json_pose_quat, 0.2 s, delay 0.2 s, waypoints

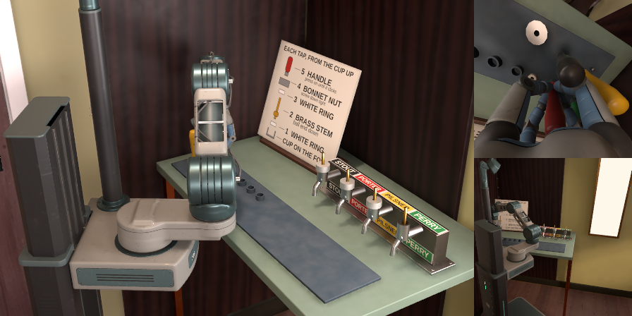R 188 491 66, 0 0 -100, -24 97 0, 11, tips 0 -13 156, 15 0 157, 0 17 157, -15 0 157. Base. Camera 382 -1356 1011, -6 88 -46, 100 6 -2
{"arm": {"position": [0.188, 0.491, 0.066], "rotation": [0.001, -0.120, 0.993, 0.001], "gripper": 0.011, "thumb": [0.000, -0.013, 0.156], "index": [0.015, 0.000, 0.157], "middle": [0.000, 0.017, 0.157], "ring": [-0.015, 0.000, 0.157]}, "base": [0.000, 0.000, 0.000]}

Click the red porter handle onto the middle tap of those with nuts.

{"arm": {"position": [0.199, 0.481, 0.136], "rotation": [-0.002, -0.120, 0.993, -0.002], "gripper": 0.000, "thumb": [0.000, 0.004, 0.146], "index": [-0.012, 0.000, 0.139], "middle": [0.000, -0.011, 0.138], "ring": [0.012, 0.000, 0.139]}}
